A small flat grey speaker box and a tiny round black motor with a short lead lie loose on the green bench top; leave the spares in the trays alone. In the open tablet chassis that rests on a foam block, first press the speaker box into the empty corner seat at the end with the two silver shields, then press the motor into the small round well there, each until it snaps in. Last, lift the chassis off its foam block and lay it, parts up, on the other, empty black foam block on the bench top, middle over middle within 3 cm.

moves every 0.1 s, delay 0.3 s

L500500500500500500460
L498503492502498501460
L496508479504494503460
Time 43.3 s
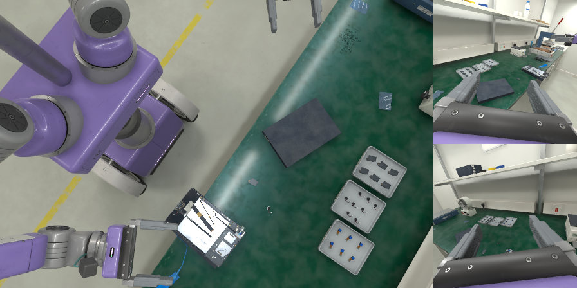C582 R476658220599509492492496400094e387585233 L546670348510514402401508491094e490607391

L494513466507491505500
L492516458509489506460
L491517455510488507462
L490518454510488508500
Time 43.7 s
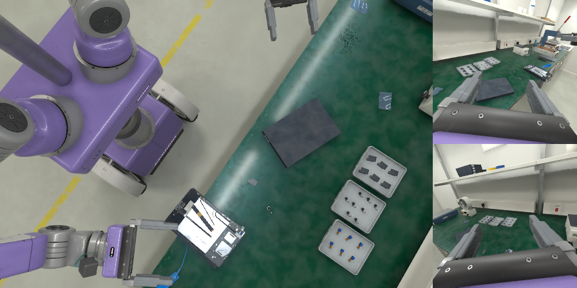C582 R476658220599509492492496400094e387585233 L545673342516519403401505485081e489605390

L490519453511487508500
L491520453511487507500
L490519453510487507500
L490519454510488508500
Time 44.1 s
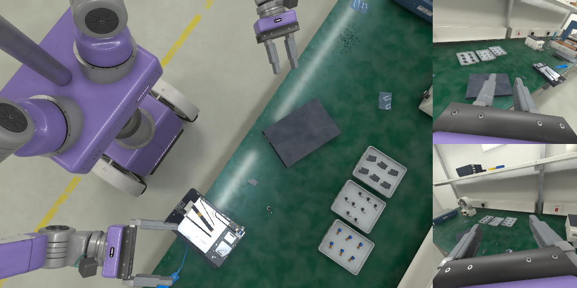C582 R476658220599509492492496400094e387585233 L540681322530535411405498468036e486596383

L490519454511488508500e508495463
L491519455510487507500e508495452
L492516462509489506500e506497454
L495512473507492505500
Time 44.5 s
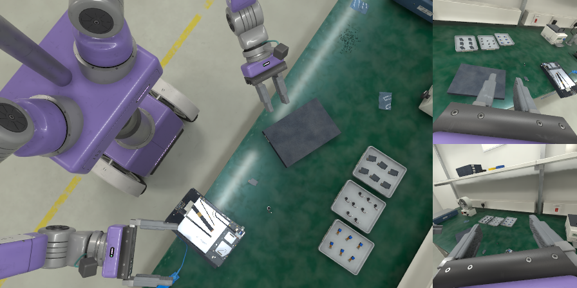C582 R476658220599509492492496400094e387585233 L536689302540551424413494450036e487593374

L497508480505493504500
L497508482504494503500e496497465
L496509481504494503500e489495452
L496509479505494503500e480494440
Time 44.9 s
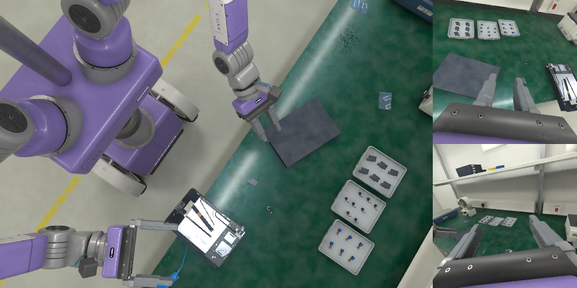C582 R476658220599509492492496400094e387585233 L532696287545564437422494438036e490592355

L496508477505494503500e472496435
L496508477505494503500e469500437
L496508477505493503500e468504443
L495512470507491505500e463511441
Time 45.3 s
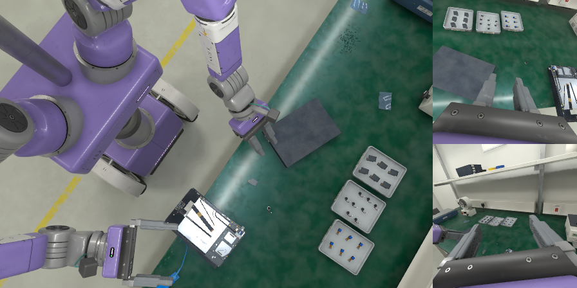C582 R476658220599509492492496400094e387585233 L530700278547570446428495431036e485590335

L493517462508489506500e460520440
L492521463508491505500e468525450
L493525473506494503500e480527462
L497524485503496501500e490523474
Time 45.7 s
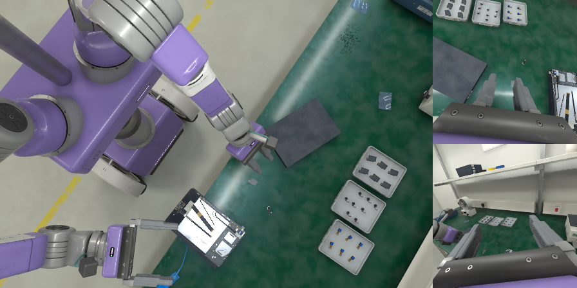C582 R476658220599509492492496400094e387585233 L528705266547577458436497423036e471592310

L499519494e495518483
L499511499e497511491
L499504500e499504497
Le500501499
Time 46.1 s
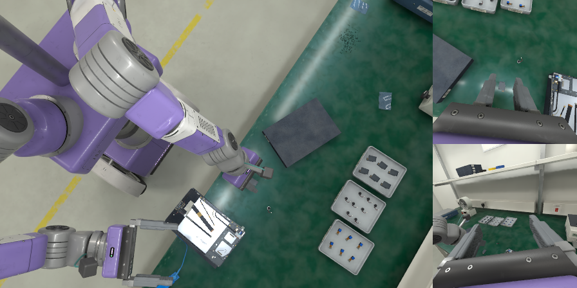C582 R476658220599509492492496400094e387585233 L526715256547582468444500417036e461603293

hold
L500501500
L500501500500500500491
L500507500
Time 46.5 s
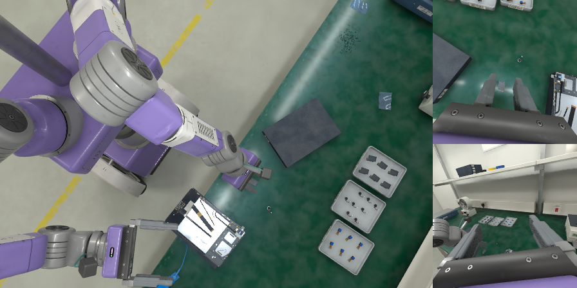C582 R476658220599509492492496400094e387585233 L526716256548582468444500417036e460605290

L501515500e498514490
L501521500500499500500e496520486
L501521500e495522485
L501518500e496519488
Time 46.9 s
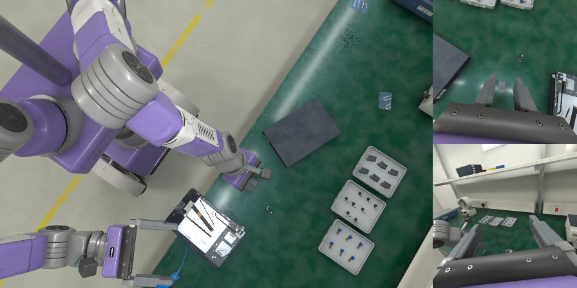C582 R476658220599509492492496400094e387585233 L526719256548582468444500417036e460606290

L500515500e497516491
L500511500e497512493
L500506500e496509494
L500503500e497505497
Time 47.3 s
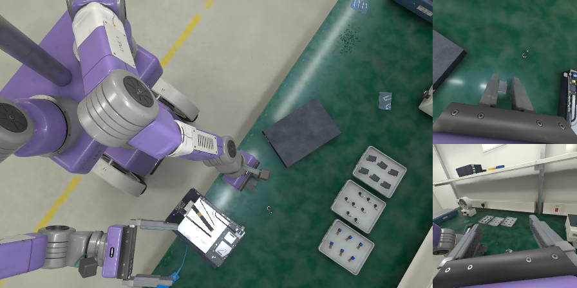C582 R476658220599509492492496400094e387585233 L526727256548582468444500417027e459615284

Le499502499
hold
L500502500500500501483
hold
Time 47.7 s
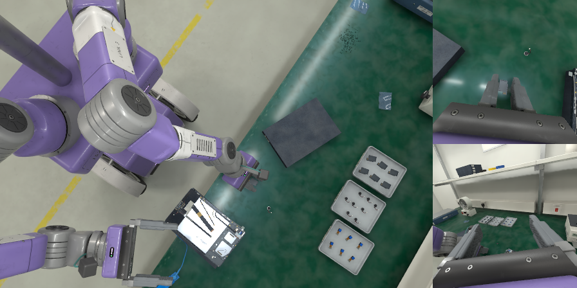C582 R476658220599509492492496400094e387585233 L526729256548582468444500417027e457619282

hold
hold
hold
hold
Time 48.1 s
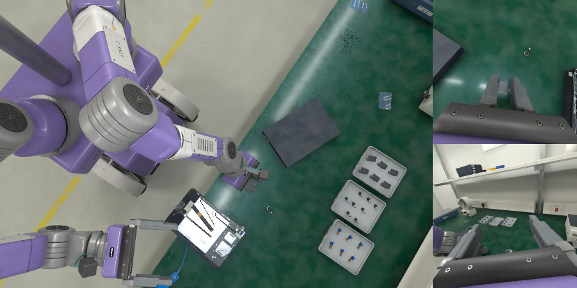C582 R476658220599509492492496400094e387585233 L526729256547582468444500417027e458619282

hold
L500502500
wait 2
R493500490 L500493500e495496500
R486500478 L500483499e492488503
R480500470 L498472495e491479507
R476500466 L495469490
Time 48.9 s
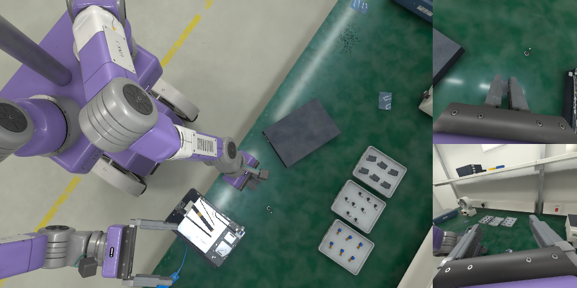C582 R476658220599509492492496400094e387585233 L526729256548582468444500417017e458619282

R474500462 L489475477500501500500
R474500461 L483485463500502500500
R475501461 L480493456501503500500
R476501463 L479497454500503500500
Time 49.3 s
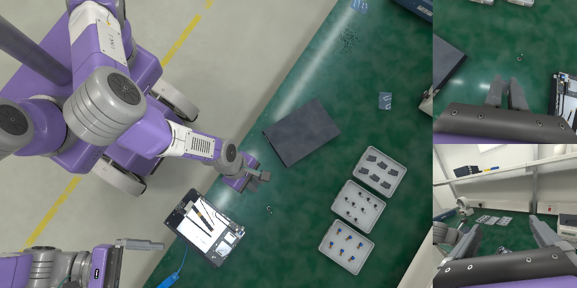C582 R468658208599509492492496400094e382585232 L525719254547582468444500417017e454611285

R479500469 L479500454499502500500
R483500476 L478501453499502500500
R491500486 L478501453500503500500
L479500454
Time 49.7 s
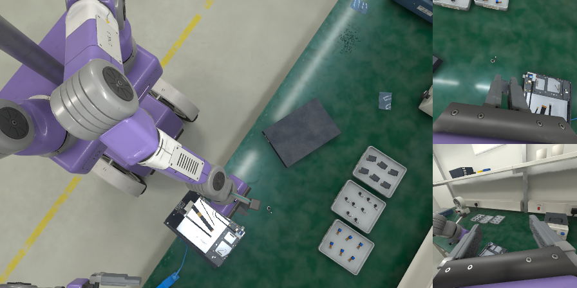C582 R456658192599509492492497400094e379588229 L517715236546582467441500419017e452609285

L480500456500502500500
L481502459
R500500500 L484508466
L489514476499501500500
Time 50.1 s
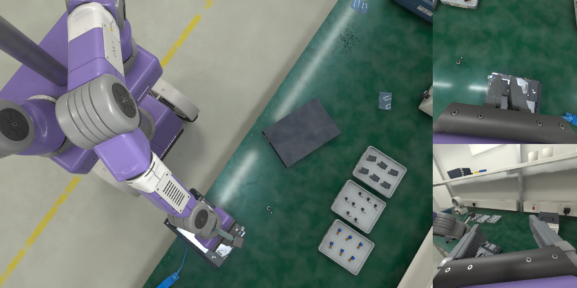C582 R452658185599509492492496400094e378589227 L507715216545582465439500421017e452615282

L494515487
L497513495
L500508499
hold
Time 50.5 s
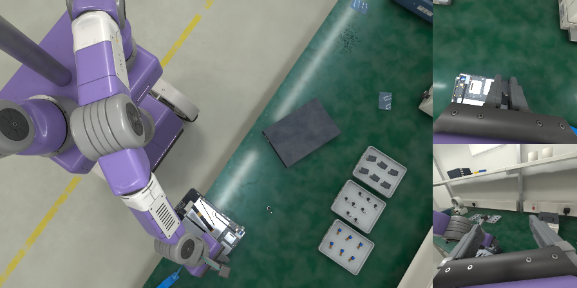C582 R452658185599509492492496400094e378589227 L500718201545582464438500422017e452625278

hold
hold
L499500500
L498501500
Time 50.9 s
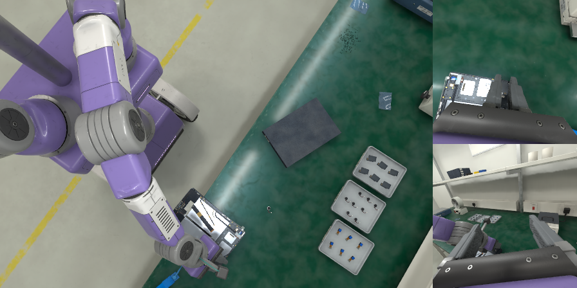C582 R452658185599509492492496400094e378589227 L500722200544582464437499422017e452628277

L499502500
hold
L500501500
hold
hold
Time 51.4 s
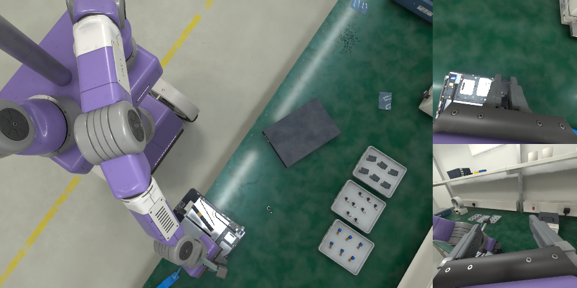C582 R452658185599509492492496400094e378589227 L499723200544582464437499422017e451629276

hold
hold
L500500500501500500510
hold
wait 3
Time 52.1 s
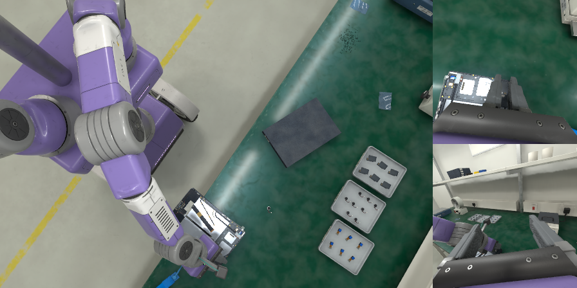C582 R452658185599509492492496400094e378589227 L499723200544582464437500422017e452629276

hold
hold
L500498500
L500496500
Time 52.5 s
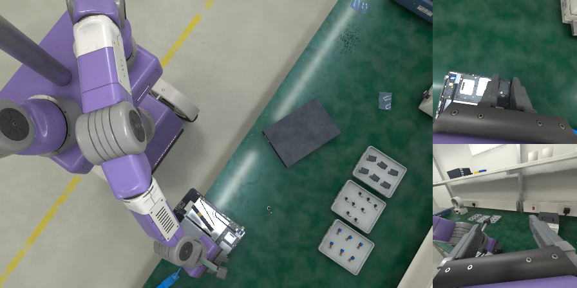C582 R452658185599509492492496400094e378589227 L499723200544582464437500422027e452629276

hold
hold
hold
L500500500500500500473
hold
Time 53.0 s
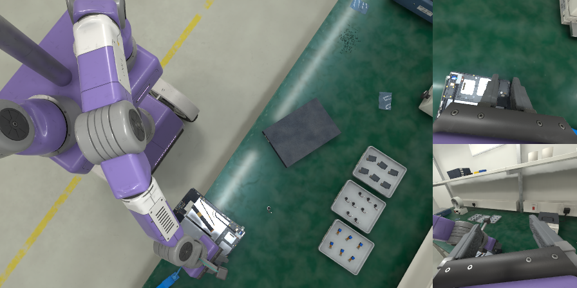C582 R452658185599509492492496400094e378589227 L499722200544582464437500422027e452628277

hold
hold
hold
hold
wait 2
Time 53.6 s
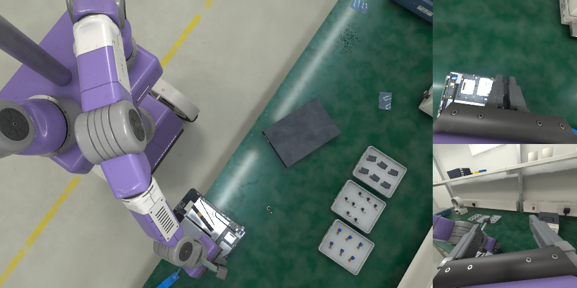C582 R452658185599509492492496400094e378589227 L499722200544582464437500422006e452628277

L500501500
L501503500
L501505500
L500507500
L500508500
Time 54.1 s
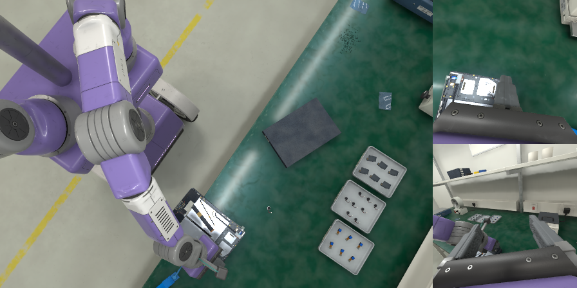C582 R452658185599509492492496400094e378589227 L499722200544582464437500422000e452628277

L499511500500500500500
L499512501
L499513501
L499513501
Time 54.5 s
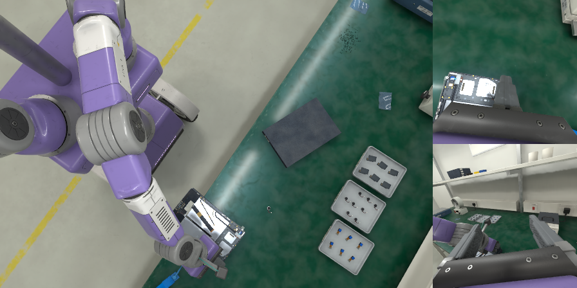C582 R452658185599509492492496400094e378589227 L499724200545582464437500422000e452630276

L499513501
hold
L499515501
hold
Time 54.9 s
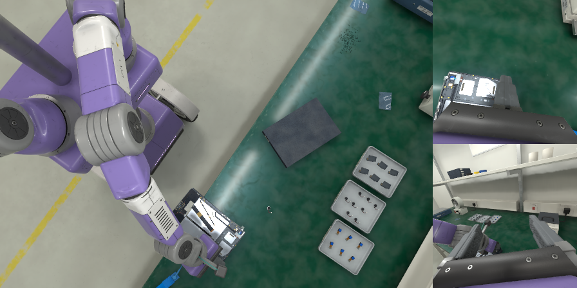C582 R451658186599509492492496400094e378589227 L499724200545581463437500422000e451631276

hold
hold
hold
L500508502
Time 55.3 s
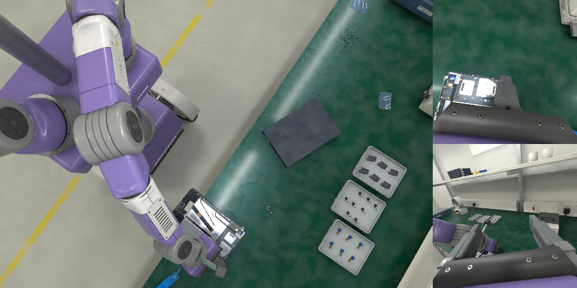C582 R451658186599509492492496400094e378589227 L499723200546581463437500422000e451630276

L501497503502501502540
L507485509501504501540
L515474515500508500540
L524480524500512500540
L531493530500515500540
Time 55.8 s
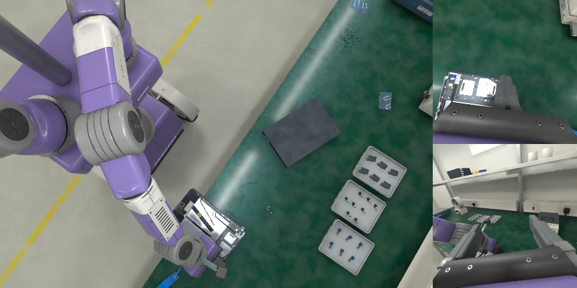C582 R452658185599509492492497400094e378589227 L499723200544582464437500423000e452629277

L535501533500516501534
L534501533500516501500
L534502534501516500500
L533503533501516500500
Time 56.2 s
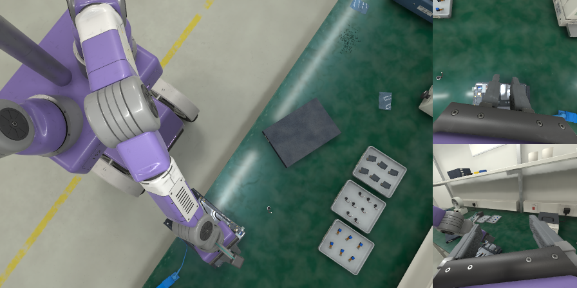C582 R452658185599509492492496400094e378589227 L509715209538582457425500434031e462617284

L533504532500515501500
L532504530499514501500
L527509525499512500500
L518516518500509500500
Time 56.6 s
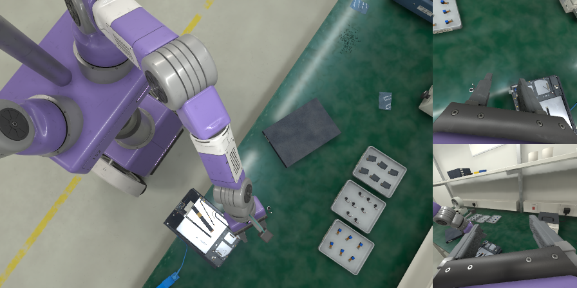C582 R452658185599509492492496400094e378589227 L524716224526582450411501454050e486615302

L508518509500505500500
L503515502
L500509500
hold
